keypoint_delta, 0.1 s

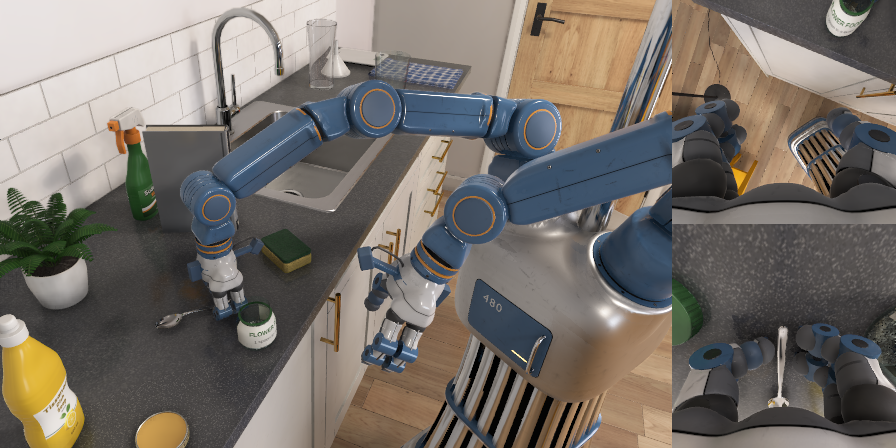R -193 648 691, 0 100 -1, 55 -1 -83, 17, tips 0 -20 108, 15 20 110, -15 20 110. L 72 509 497, -47 88 -2, -4 0 100, 81, tips 0 53 116, 15 -51 118, -15 -51 118. Camera 662, 1 57 82, 100 -2 0

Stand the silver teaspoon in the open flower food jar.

R500501499497501505502501497t500499501i500500500m500500500 L500500500500500504500500495t500500500i500500500m500500500
